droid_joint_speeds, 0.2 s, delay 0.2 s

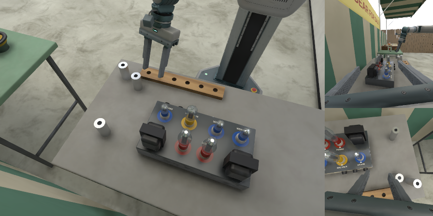R joints 104 52 -104 114 -101 79 -106, 627 -293 191, 31 -6 -95, -18 -98 0, 62. L joints 32 40 4 82 117 -83 125, 660 339 254, 32 -94 -7, -94 -33 11, 128. Torso joints 648. Base. Camera 1045 -39 701, -47 -25 -85, -44 90 -2

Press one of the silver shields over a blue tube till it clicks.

[-0.18, 0.43, -0.19, 0.25, -0.56, -0.19, 0.17, 0.52, 0.00, 0.00, 0.00, 0.00, 0.00, 0.00, 0.00, 0.00, 0.002, 0.000, 0.000, 0.00]
